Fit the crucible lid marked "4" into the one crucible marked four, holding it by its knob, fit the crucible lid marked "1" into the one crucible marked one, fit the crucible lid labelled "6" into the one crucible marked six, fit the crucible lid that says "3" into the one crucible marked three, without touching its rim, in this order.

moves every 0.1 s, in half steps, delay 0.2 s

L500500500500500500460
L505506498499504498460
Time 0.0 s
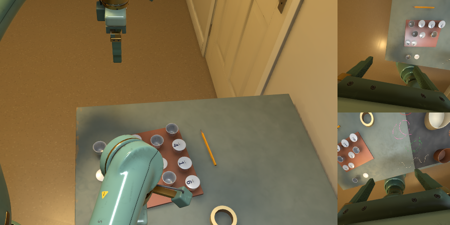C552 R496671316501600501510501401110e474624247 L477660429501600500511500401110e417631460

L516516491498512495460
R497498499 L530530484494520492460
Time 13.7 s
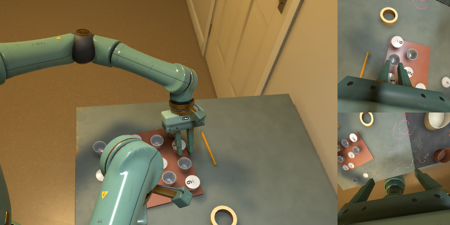C552 R496671316501600501510501401110e474623247 L529719385516587453405500468022e451672438

L515500450
L509498470499502498500
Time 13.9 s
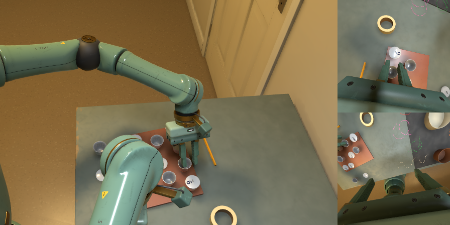C552 R496671316501600501510500401110e474623247 L532719377515587453405500469022e456672432

L502498486
hold
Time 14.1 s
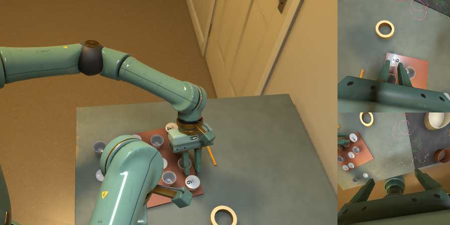C552 R496671316501600501510501401110e474623247 L533719372515587453405500469022e458672427

hold
L502510495
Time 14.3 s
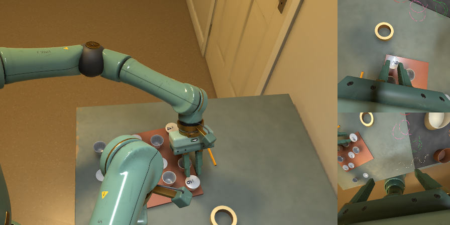C552 R496671316501600501510501401110e474623247 L534719371515587452405500470022e459672426

L503520488
L502520486
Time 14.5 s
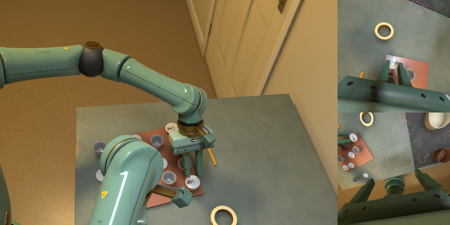C552 R496671316501600501510501401110e474623247 L534720371515587452405500470022e459672426

L502516490
L501510493
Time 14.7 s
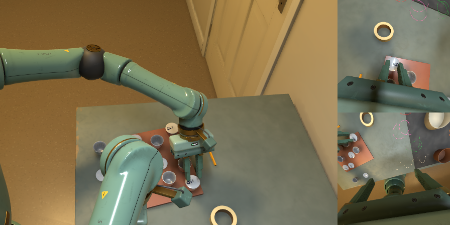C552 R496671316501600501510501401110e474623247 L534722369515587452405500470022e460673424

L500506496
hold
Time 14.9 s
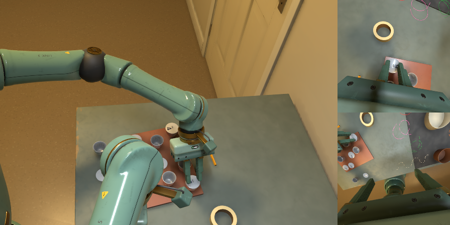C552 R496671316501600501510501401110e474623247 L535724368515587452405500470022e460674423

hold
L498498501500500500478
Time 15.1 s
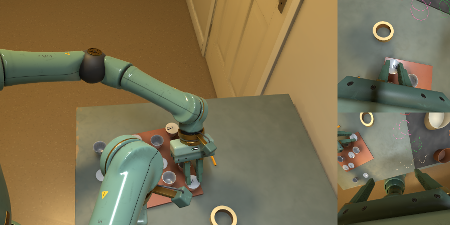C552 R496671316501600501510501401110e474623247 L535725368515587452405500470022e460675423

hold
hold
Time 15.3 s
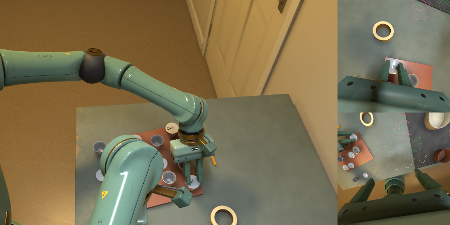C552 R496671316501600501510501401110e474623247 L535725368515587452405500470022e460675423

hold
hold
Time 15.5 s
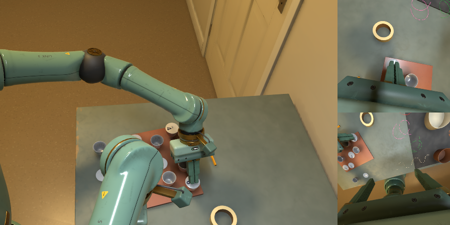C552 R496671316501600501510501401110e474623247 L535725368515587452405500470002e460675423

hold
L499490498
L499480503
L491474519
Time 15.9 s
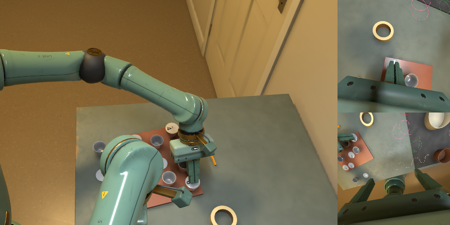C552 R496671316501600501510501401110e474623247 L535724368515587452405500470002e460675423

L484472538
L479482557
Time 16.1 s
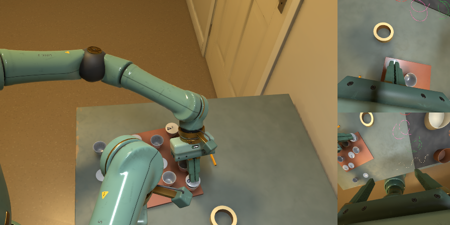C552 R496671316501600501510501401110e474623247 L534722369515587452405500470002e460674423

L478496564
L482508549
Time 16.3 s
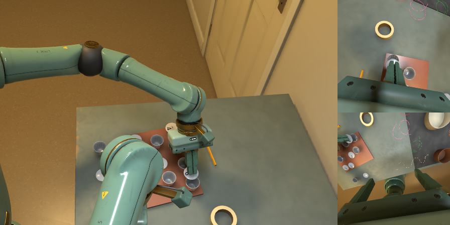C552 R496671316501600501510501401110e474623247 L532719374516587453405501470002e458673427

L490512526
L495508509
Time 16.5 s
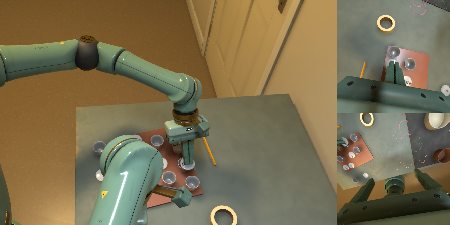C552 R496671316501600501510501401110e474624247 L530719381516586452405501470002e455673432

hold
L498498501
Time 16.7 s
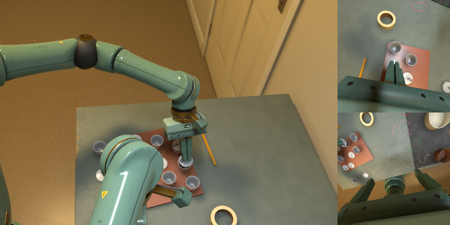C552 R496671316501600501510501401110e474624247 L529721383515587452405500470002e453673434

hold
L500500500
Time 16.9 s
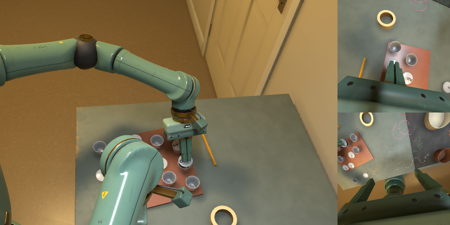C552 R496671316501600501510501401110e474624247 L529721383515587452405500470002e453674434

L500506500
L497512499
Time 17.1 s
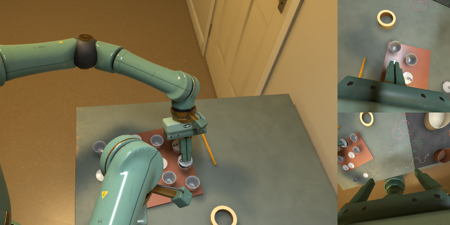C552 R496671316501600501510501401110e474623247 L529721383515587452405500470002e453673434

L497514499
L500512500502500499500
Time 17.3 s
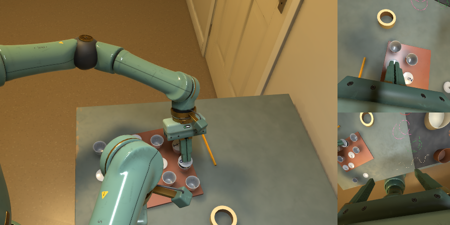C552 R496671316501600501510501401110e474623247 L529722383515587452405500470002e453674434

L500508500
hold
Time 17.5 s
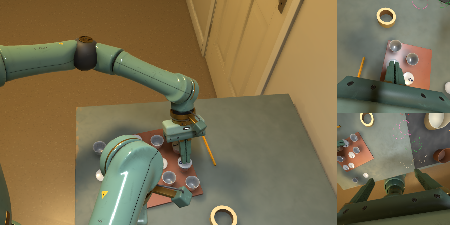C552 R496671316501600501510501401110e474623247 L529724383515587452405500470002e453675434

hold
L498500501
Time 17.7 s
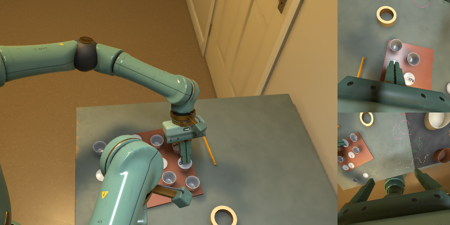C552 R496671316501600501510501401110e474623247 L529725383515587453405501470002e453675434

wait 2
L500500500500500500520
hold
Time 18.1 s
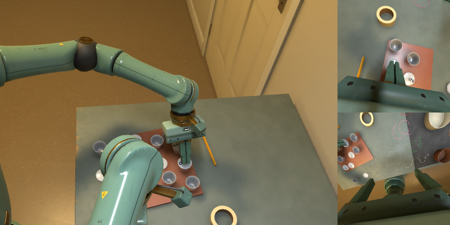C552 R496671316501600501510501401110e474623247 L529725383515587453405501470002e453675434

hold
hold
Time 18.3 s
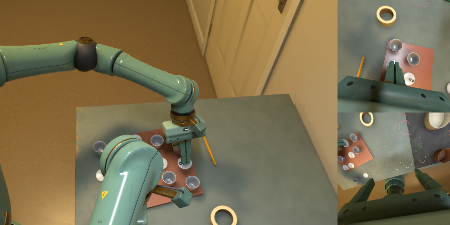C552 R496671316501600501510501401110e474623247 L529725383515587453405501470002e453675434

hold
hold
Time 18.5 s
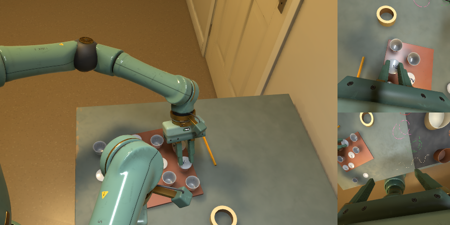C552 R496671316501600501510501401110e474624247 L529725383515587453405501470022e453675434

L495486504
L490474511
L467472523500504500500e478482538
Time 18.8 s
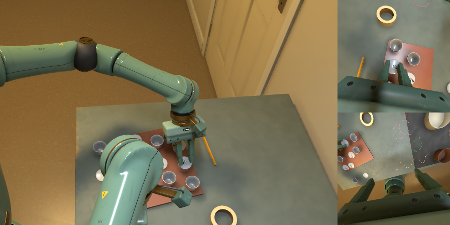C552 R496671316501600501510501401110e474623247 L529724383515587453405500470022e453675434

L439476531500510500500e461482554
L420486531498512501500
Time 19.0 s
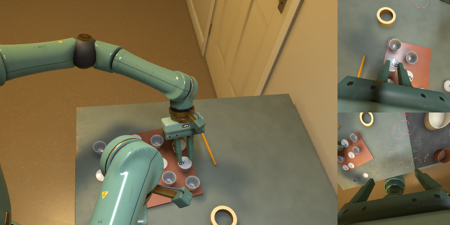C552 R496671316501600501510501401110e474623247 L527721385515587453404501470022e452674435

L408496529499514503500
L404500529501518502500
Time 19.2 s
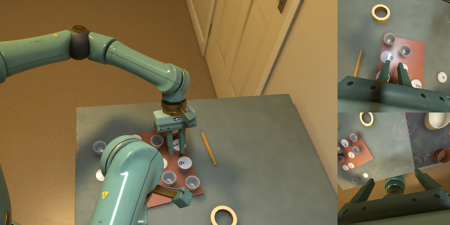C552 R496671316500600501510501401110e474624247 L520719388514587452403501474022e448672442

L405504528499518503500
L418518523499516503500
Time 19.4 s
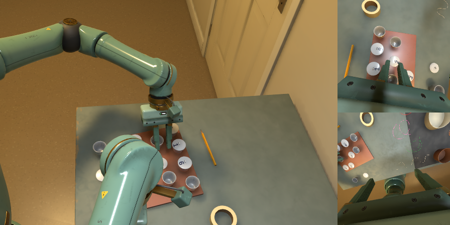C552 R496671316501600501510501401110e474624247 L509719391511587452402501480022e441672448

L440530518498512501500
L467532510498510501500
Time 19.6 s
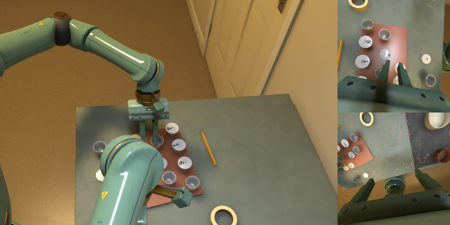C552 R496671316500600501510501401110e474624247 L500720394508587451401501486022e433671454

L486526504501506502500
L496514500
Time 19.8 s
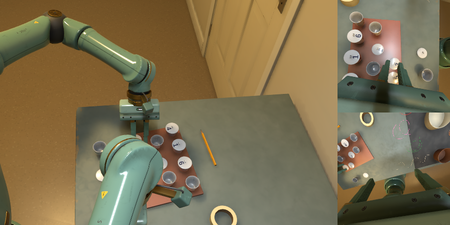C552 R496671316501600501510501401110e474624247 L494724396506587450401501490022e428672456

hold
hold
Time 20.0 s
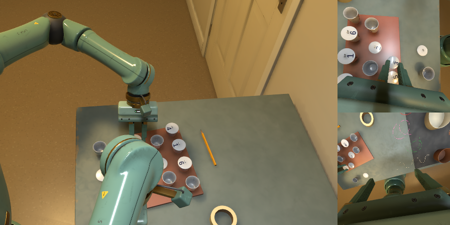C552 R496671316501600501510501401110e474624247 L493726396504587451400500492022e427673457

L499510494500504500500
L501520487500508500500
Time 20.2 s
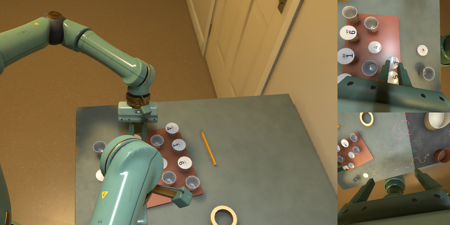C552 R496671316501600501510501401110e474624247 L493727396504587451400500492022e427673456

R500500500 L499522487500508500500
L497518488500508500500
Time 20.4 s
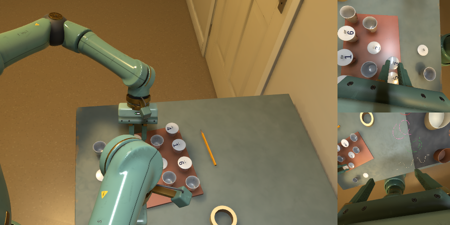C552 R496671316501600501510501401110e474624247 L493728395503587451400500494022e428674456

L499512492
L500506496500502500500
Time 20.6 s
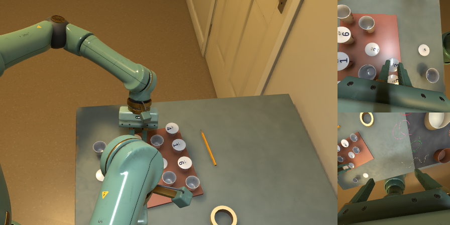C552 R496671316501600501510501401110e474624247 L493731394501587451400500497022e429675455

L499502498
hold
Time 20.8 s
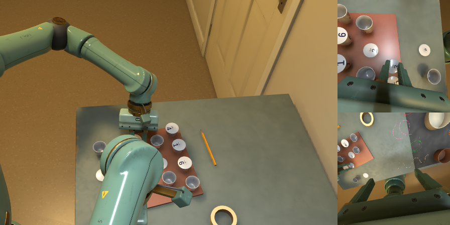C552 R496671316501600501510501401110e474624247 L493732393501587450400500498022e430676454

L500500500502500499478
hold
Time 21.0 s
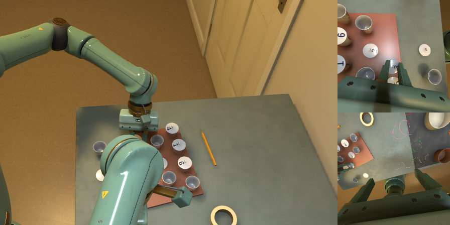C552 R496671316501600501510501401110e474624247 L493732393500587450400500499022e430676454

hold
hold
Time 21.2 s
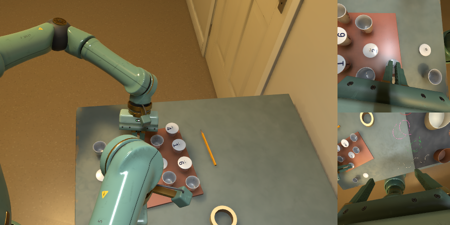C552 R496671316501600501510501401110e474624247 L494732393501587451400500499002e430676454

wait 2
L497490499
L497478499
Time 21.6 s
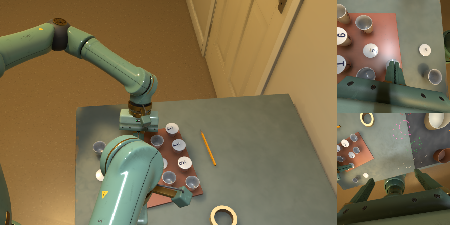C552 R496671316501600501510501401110e474624247 L494732393501587451400500499002e430676454

L500462500
L504448498
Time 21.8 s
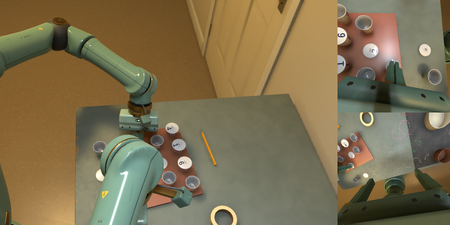C552 R496671316501600501510501401110e474624247 L493731393501587451400500499002e430676454

L519442487
L537448475
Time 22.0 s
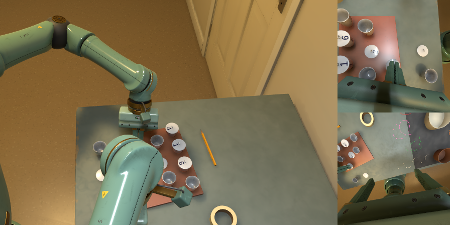C552 R496671316501600501510501401110e474624247 L493728393501587451400500498002e430674455

L559470461
L577490451
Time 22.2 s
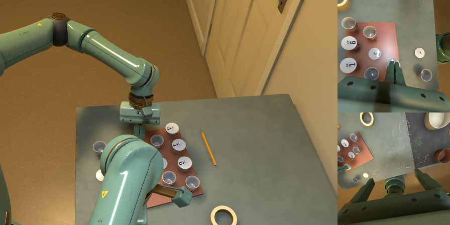C552 R496671316501600501510500401110e474624247 L495721392501587451400500499002e432672454

L583498446
L583500446
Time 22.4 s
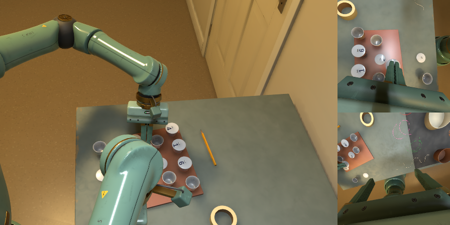C552 R496671316501600501510500401110e474624247 L502717388500587451400500499002e439672450

L583500446e568492420
L581502447
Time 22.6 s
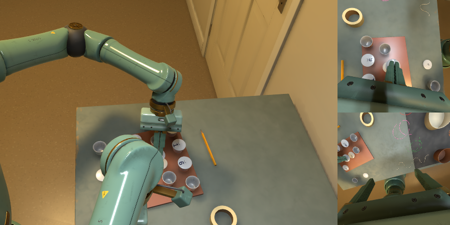C552 R496671316501600501510500401110e474624247 L511717382499587451400499499002e447672442

L575504452
L564510461
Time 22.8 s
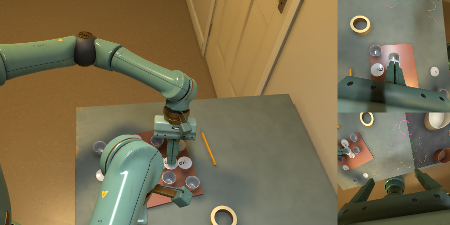C552 R496671316501600501510500401110e474624247 L520717376499587451400499499002e455671433

L538516477
L513520490
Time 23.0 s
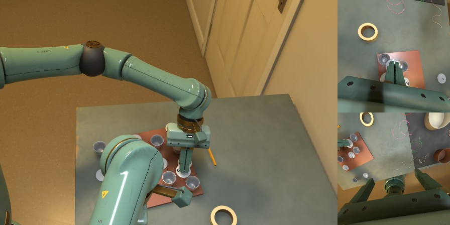C552 R496671316501600501510500401110e474624247 L529717371499587450400499499002e461670423

L504514498502500499500
hold
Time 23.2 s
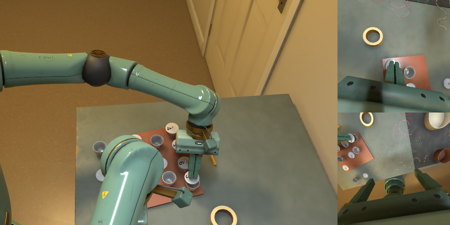C552 R496671316501600501510501401110e474624247 L534719368500587451400499499002e464670416

hold
hold
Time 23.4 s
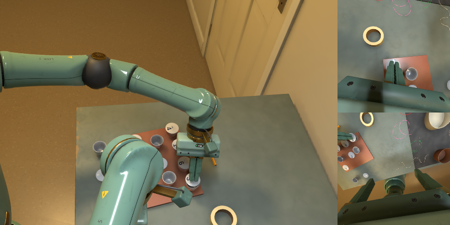C552 R496671316501600501510500401110e474624247 L534721368500587451400499499002e465671414

L498506501
L500512500499500498500
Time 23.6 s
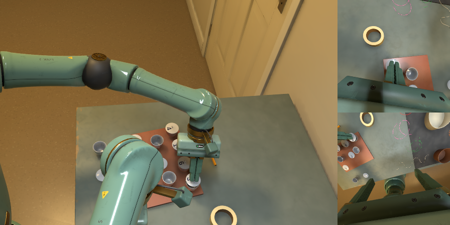C552 R496671316501600501510501401110e474624247 L534721367500587451400499499002e465671414

L499514498
L499512498
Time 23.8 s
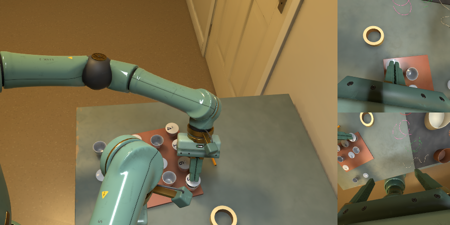C552 R496671316501600501510501401110e474624247 L534722368500587451400499499002e465671414

L500506500
L498504501
